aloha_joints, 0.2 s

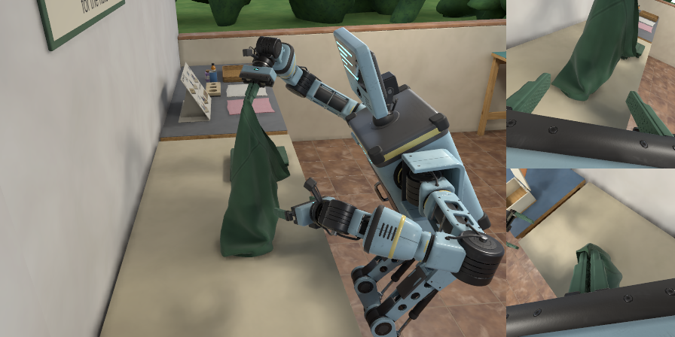R joints 144 26 -68 77 106 -80 3, 566 -47 1294, 38 61 -70, 85 -53 0, 3. L joints 113 92 -74 120 145 -45 -54, 451 290 1091, 40 -85 -35, -90 -43 1, 110. Torso joints 379. Base. Camera 598 1358 1764, -3 -89 -46, -100 5 -3
[1.976, 1.607, -1.298, 2.102, 2.539, -0.794, -0.940, 1.00, 2.516, 0.458, -1.186, 1.352, 1.843, -1.396, 0.058, 0.03, 0.379, 0.000, 0.000, 0.000]

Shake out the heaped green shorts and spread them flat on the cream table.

[1.975, 1.608, -1.300, 2.102, 2.539, -0.793, -0.942, 1.00, 2.550, 0.455, -1.134, 1.310, 1.847, -1.355, 0.053, 0.01, 0.380, 0.000, 0.000, 0.000]
